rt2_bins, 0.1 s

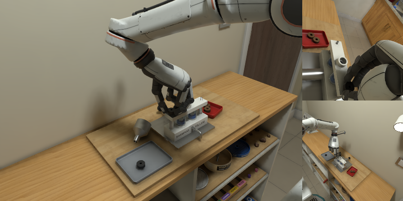R 556 80 150, 1 -1 -100, -59 -80 0, 17, tips 21 45 177, 34 83 178, 9 84 178, -14 61 80, -31 60 73. Base. Camera 63 507 577, 70 -49 -52, -59 -81 -4

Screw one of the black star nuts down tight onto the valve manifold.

0 128 128 128 128 128 88 252 128 128 128 128 128 128 128 128 128 128 128 128 128 128 128 128 128 128
